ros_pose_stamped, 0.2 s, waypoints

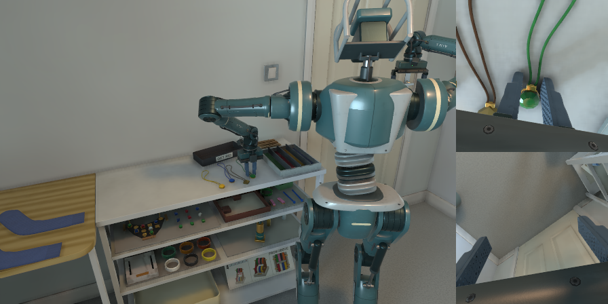R 391 -280 376, 0 0 -100, 0 100 0, 110. L 270 401 12, 1 -1 -100, 42 -91 1, 24. Base. Camera -1119 322 779, 90 12 -42, 11 -99 -4
right_pose: {position: {x: 0.3906, y: -0.2800, z: 0.3760}, orientation: {x: 0.000, y: -1.000, z: 0.000, w: 0.000}}
right_gripper: {position: 0.1100}
left_pose: {position: {x: 0.2700, y: 0.4012, z: 0.0122}, orientation: {x: 0.977, y: 0.213, z: 0.002, w: 0.004}}
left_gripper: {position: 0.0238}
base: {forward: 0.0000, left: 0.0000, turn_left: 0.000}

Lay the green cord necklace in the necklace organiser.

right_pose: {position: {x: 0.3908, y: -0.2799, z: 0.3758}, orientation: {x: 0.000, y: -1.000, z: 0.000, w: 0.000}}
left_pose: {position: {x: 0.2700, y: 0.4012, z: 0.0112}, orientation: {x: 0.976, y: 0.217, z: 0.002, w: 0.005}}
left_gripper: {position: 0.0009}
base: {forward: -0.0001, left: 0.0000, turn_left: 0.000}
